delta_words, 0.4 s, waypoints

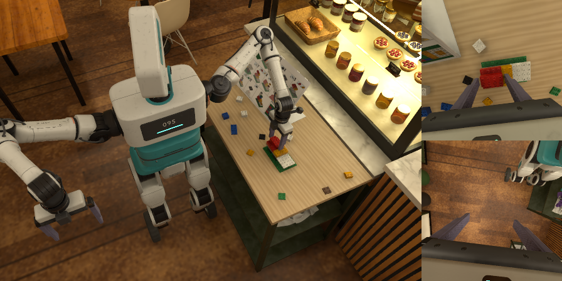R -438 997 412, 0 100 0, 92 0 40, 128. L 293 1285 960, 0 100 0, 43 0 -90, 74. Base. Camera 2146, -1 80 60, 100 2 0

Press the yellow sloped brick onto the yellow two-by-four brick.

R right 0 L up 10 tipaway 0 open 1 B500500500
